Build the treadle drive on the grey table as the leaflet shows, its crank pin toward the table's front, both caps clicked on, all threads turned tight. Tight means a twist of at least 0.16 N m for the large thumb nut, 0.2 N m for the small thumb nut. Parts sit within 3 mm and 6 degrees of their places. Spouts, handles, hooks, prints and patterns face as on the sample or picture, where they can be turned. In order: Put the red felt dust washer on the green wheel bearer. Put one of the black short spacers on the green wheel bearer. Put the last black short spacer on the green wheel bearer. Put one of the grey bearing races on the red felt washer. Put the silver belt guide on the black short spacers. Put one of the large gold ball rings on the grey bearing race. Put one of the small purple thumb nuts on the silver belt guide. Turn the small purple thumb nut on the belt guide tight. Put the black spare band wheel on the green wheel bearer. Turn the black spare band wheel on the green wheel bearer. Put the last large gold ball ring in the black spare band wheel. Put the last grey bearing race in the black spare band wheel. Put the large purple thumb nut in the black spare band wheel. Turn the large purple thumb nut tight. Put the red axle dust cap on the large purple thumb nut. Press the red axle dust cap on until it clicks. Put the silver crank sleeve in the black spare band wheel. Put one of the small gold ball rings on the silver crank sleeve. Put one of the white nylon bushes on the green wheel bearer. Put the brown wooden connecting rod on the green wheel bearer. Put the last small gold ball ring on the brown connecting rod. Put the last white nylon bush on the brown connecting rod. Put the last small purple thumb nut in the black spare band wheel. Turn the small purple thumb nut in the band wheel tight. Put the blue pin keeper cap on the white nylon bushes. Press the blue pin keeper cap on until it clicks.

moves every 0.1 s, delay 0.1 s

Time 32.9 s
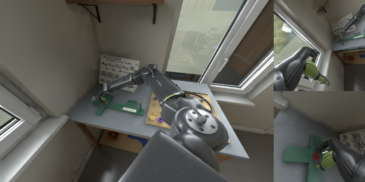C542 R430642375501600498421502561036t515522625i523572626m506573625r490541566l479539560e519560351 L420528210490596525535527410096t515512623i521394624m504394625r487393622l472396602e402545138 E452542

R501460500t500503500m500496500l500501500
R501462500t499499501i500497501m500497501r500500501l500500501
R503471501i500498500m500499500e507484500
R509482502500502500500t501516496i499491498m500493498r500500498l500500499
R518492505500504500500t500501500i500500499m500497500r500499500l501500500
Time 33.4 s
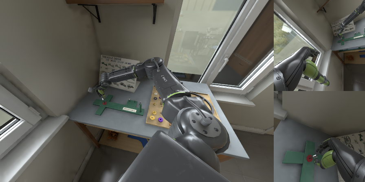C542 R431624375501600498421502561023t515528624i523565626m506568625r490540566l478539560e524552352 L420528210490596525535527410096t515512623i521394624m504394625r487393622l472396602e401545138 E452542

R531498510500507500500t501508498i500497499m500496499r500500499l501500499
R542499513500510500500t499493502i501505501m500501502r500500501l500500501
R549499515500511500500m500501501
R551499516500512500500e541498497
R551499516500512500500i500501500e538497495
